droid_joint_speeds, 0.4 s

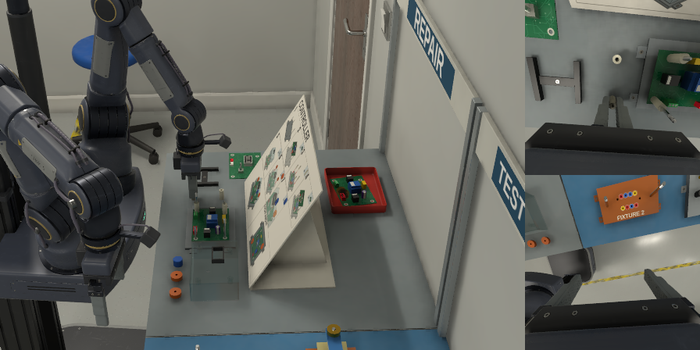R joints 30 -8 -13 96 -17 78 -41, 251 -497 1066, 0 0 -100, 0 -100 0, 110. L joints -63 29 -44 132 3 33 25, 300 107 875, 0 0 -100, 11 -99 0, 11. Torso joints 481. Base. Camera 596 -1493 2002, -6 83 -55, 100 7 0

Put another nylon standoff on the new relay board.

[0.00, 0.00, 0.00, 0.00, 0.00, 0.00, 0.00, 0.00, -0.14, -0.12, -0.10, -0.04, -0.08, 0.17, 0.08, 1.00, 0.000, 0.000, 0.000, 0.000]
